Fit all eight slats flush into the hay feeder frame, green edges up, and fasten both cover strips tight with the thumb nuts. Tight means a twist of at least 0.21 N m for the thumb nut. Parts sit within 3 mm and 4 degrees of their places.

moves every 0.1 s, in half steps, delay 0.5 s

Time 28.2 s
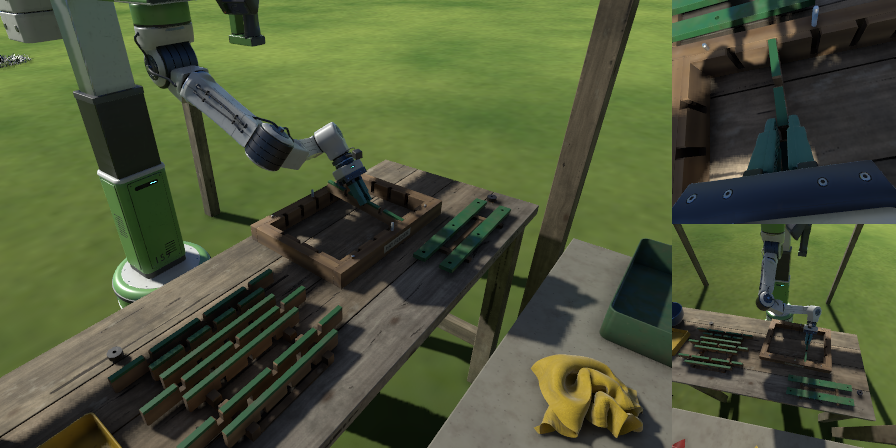C532 R519672556547578459434500425012e456604506

R498466500492500493500
R500458500493500491500
R500462500492500493500
R500474502494500496500
hold
R500498500
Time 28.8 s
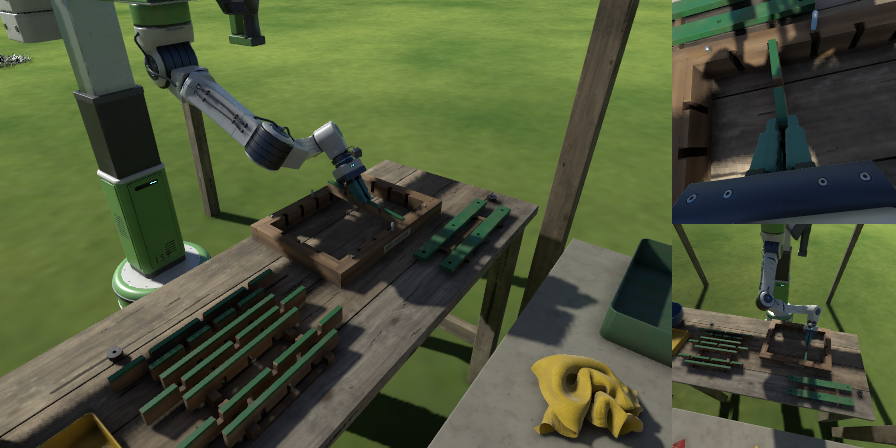C532 R519670556548576457434500425012e456604506

hold
hold
hold
R500504500
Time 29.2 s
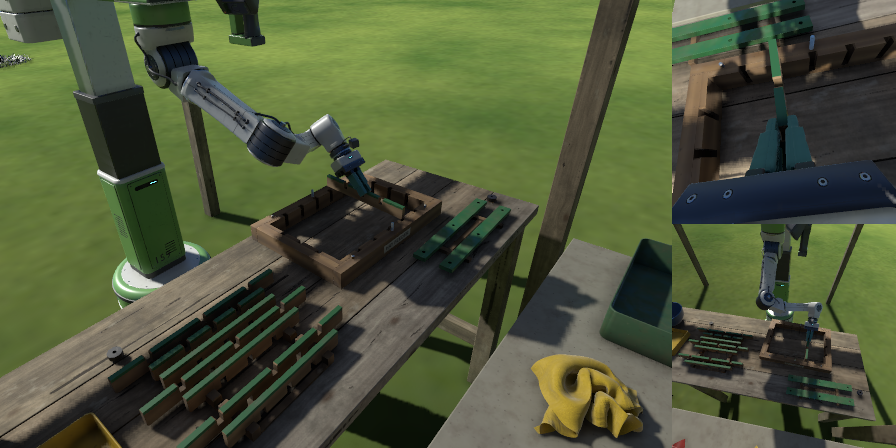C532 R519664556551573454434500425012e458601506

R500510502
R500514502
R500514500
R500510498
R502506498
R502508498
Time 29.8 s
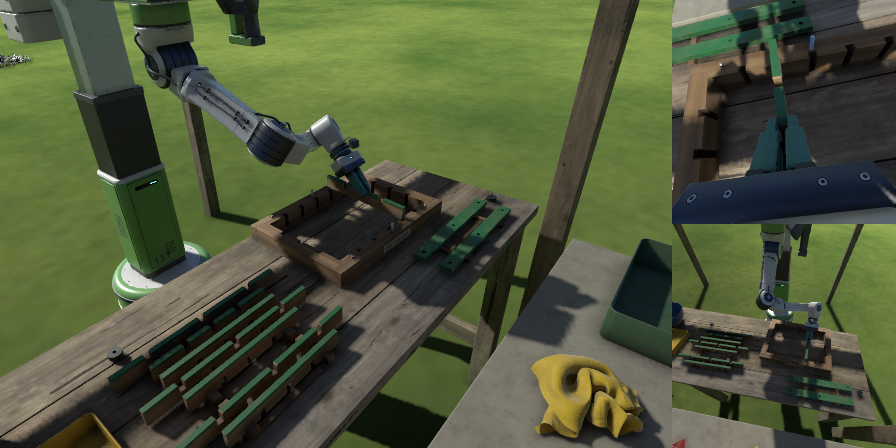C532 R519665556551572454434500425012e458602507

R500516500
R498524500498500498500
R498530500496500496500
R498532502496498496500
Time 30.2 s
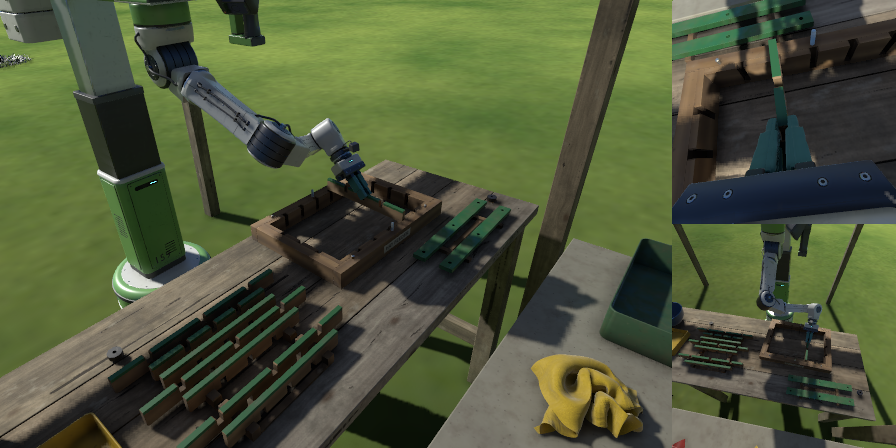C532 R520668556551572454434500425012e458603507

R498530500498498496500
R500522500
R500512500498500498500e504500506
R500504502
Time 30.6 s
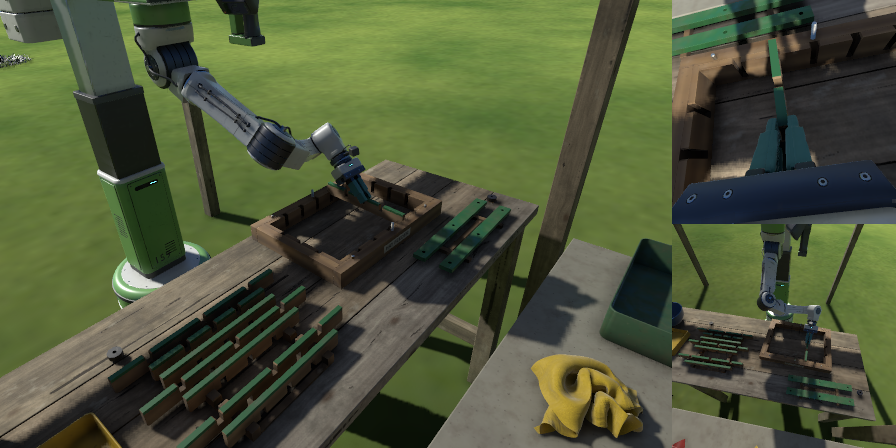C532 R520671556552572453434500425012e457604508

hold
hold
R500504500500500500512
hold
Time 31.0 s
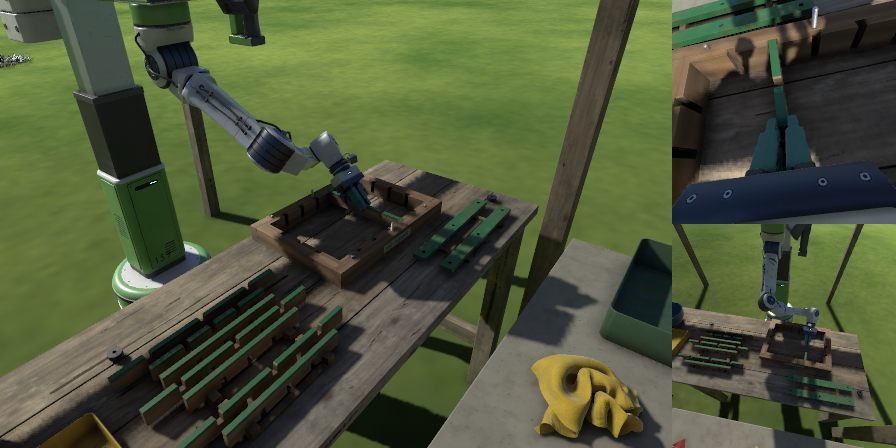C532 R519677556554569452434500425012e457607510

hold
hold
hold
R500502500
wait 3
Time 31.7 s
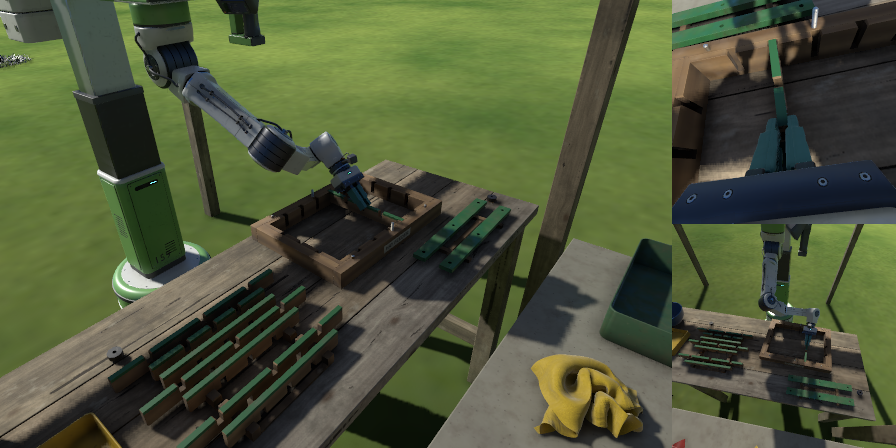C532 R519677556554569452434500425013e457607510

hold
R498464498500504500500
R493430491500508500500
R478418468500516500500
R460430441500526502500
R445450418500530502500
R436472406500532500500e448496438
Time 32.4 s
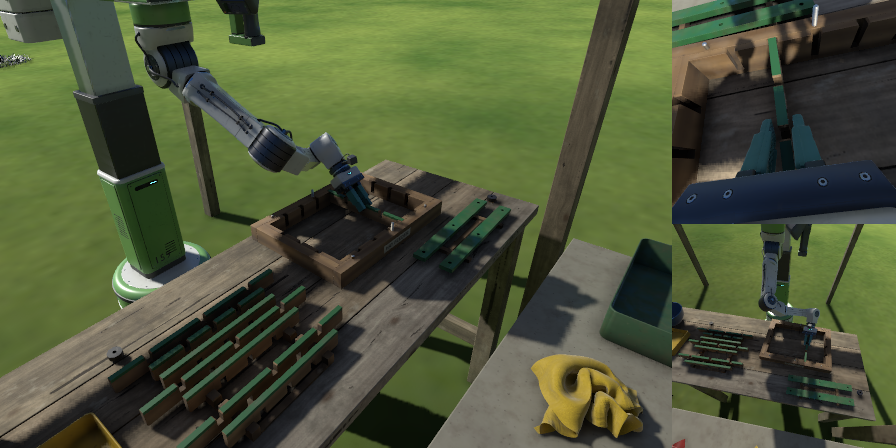C532 R519678556554569452434500425024e457607510

R431490399500532500500
R431498399500532500500
R430502401500532500500
R430500401500530500500
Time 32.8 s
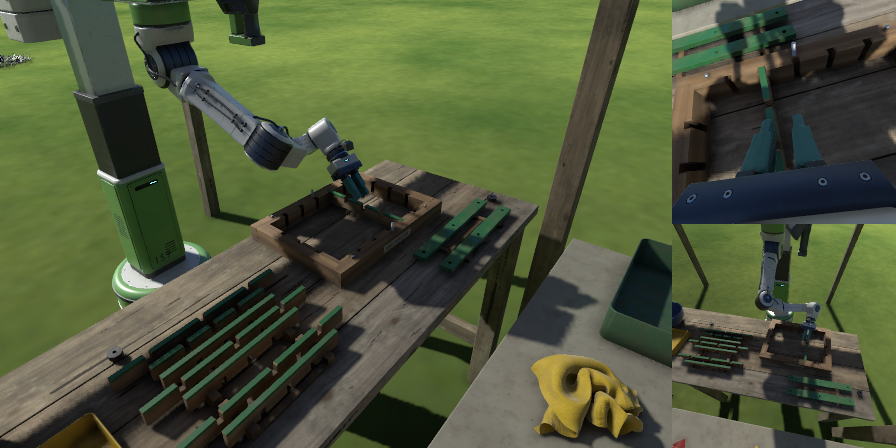C532 R515663550548570447426500433024e455603504

R430500401500530502500
R430500401500532502500
R430500401500532500500
R430498401500530500500
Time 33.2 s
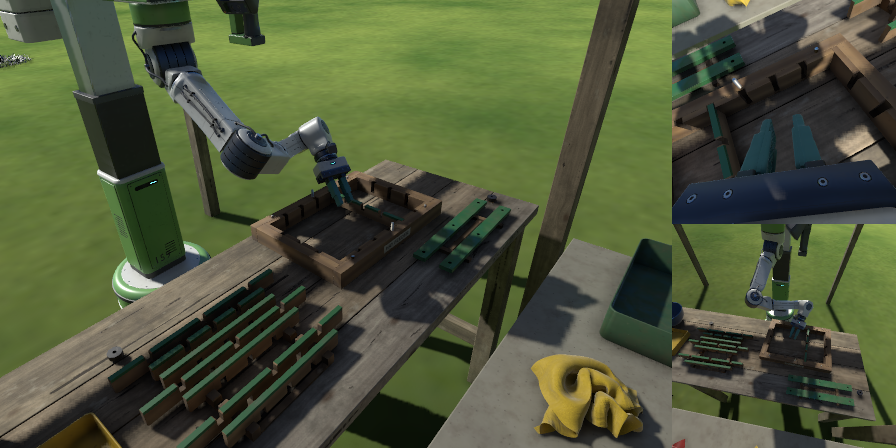C532 R500659527533570437412500453024e439604489

R430498403500530500500e420482463
R432500405500530500500
R432500403500530500500
R430500403500532502500
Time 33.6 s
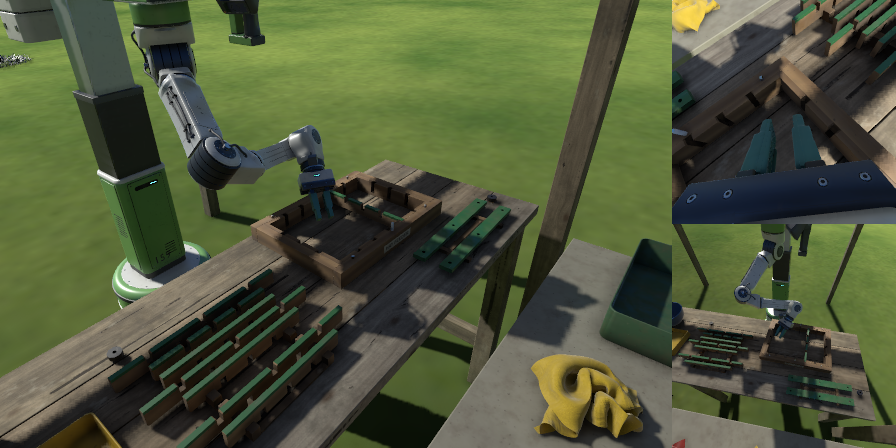C532 R485660507518570431403500474024e422603479

R430498405500532502500
R430498405500530500500
R430500405500530500500
R432500405500530500500
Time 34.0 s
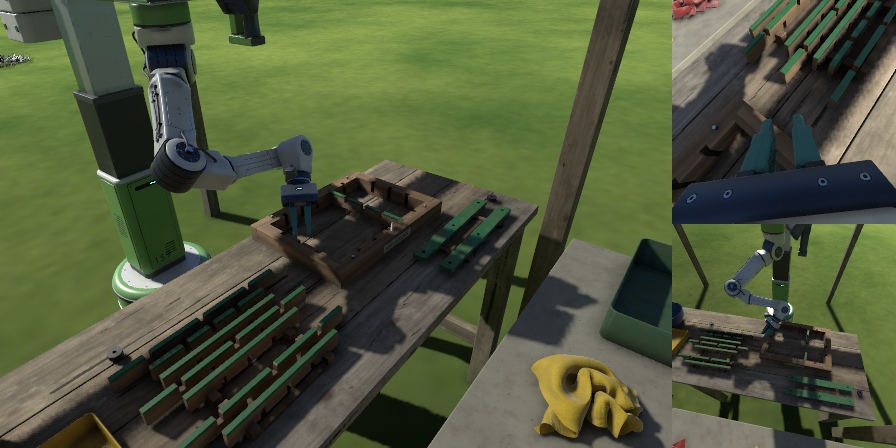C532 R472660489506571429400500493024e409600473

R432500405500530500500
R432498405500530500500
R432500407500530500500
R432502407500530500500
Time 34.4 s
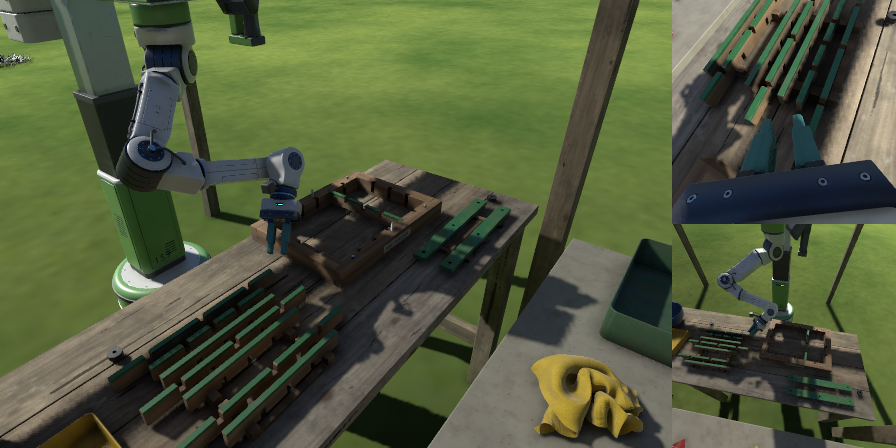C532 R458660469489571430401500515024e392597469

R432512409500530500500e470490502
R437522416500530500500e482498503
R456540441500524500500e496514506
R476550470500516500500e510526507
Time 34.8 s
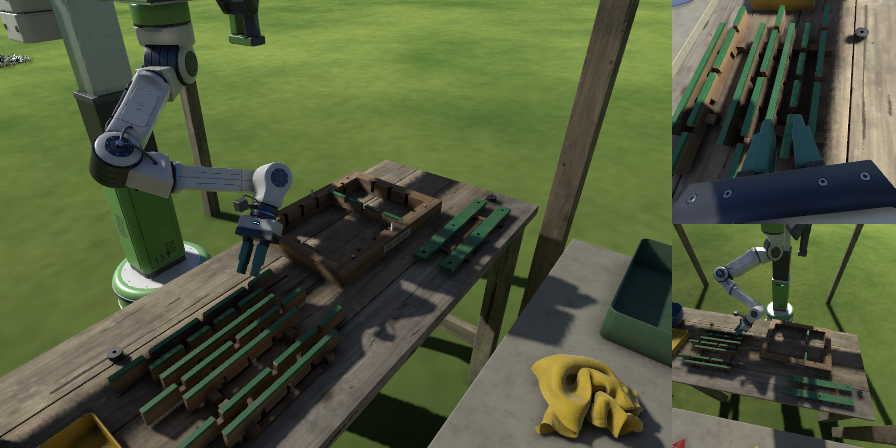C532 R442660446472571435408500539024e376594469

R493536489
hold
hold
hold
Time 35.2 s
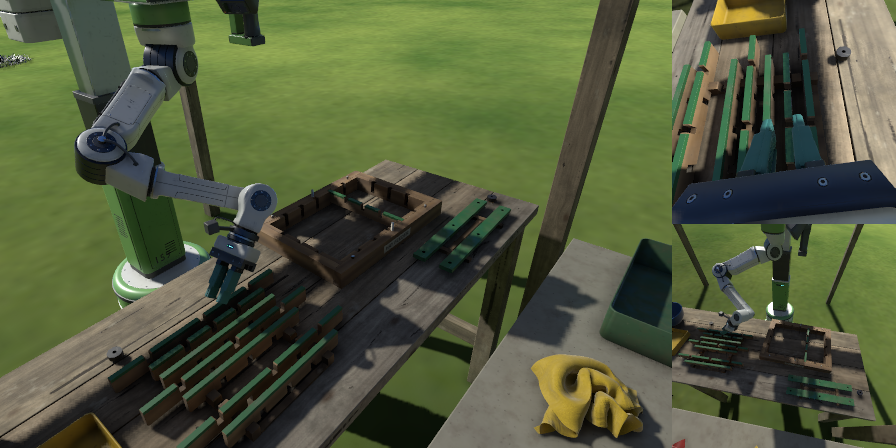C532 R430662430460571442417499556024e372593469

R498518502500502498500
R498536504
R498542504
R500532502
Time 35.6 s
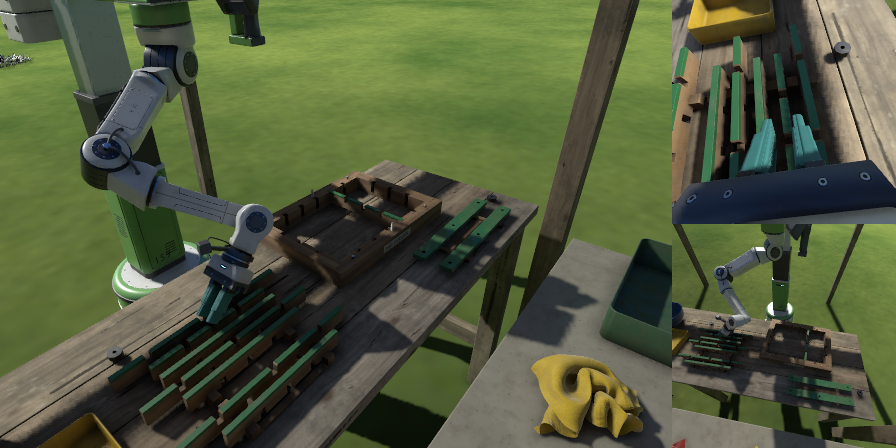C532 R426669425456571445421499562024e374596470

R500518500498500500500
R500508502
hold
R500498500500500500476
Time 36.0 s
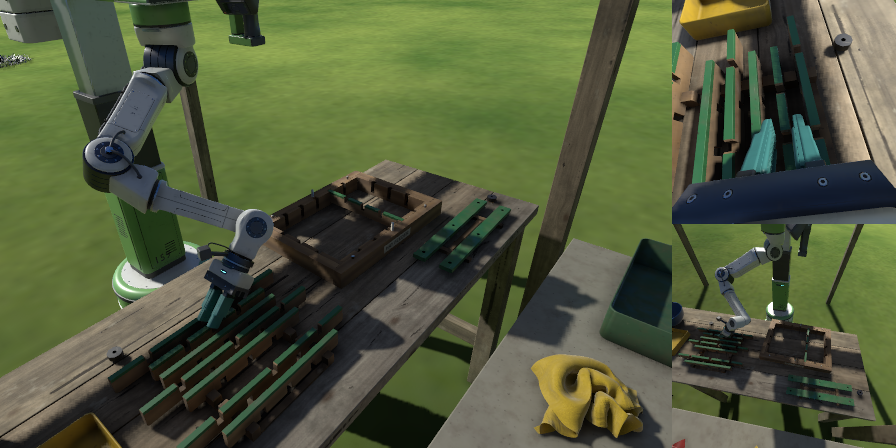C532 R426675426456571445422500562024e374599471

hold
R500498500
hold
hold
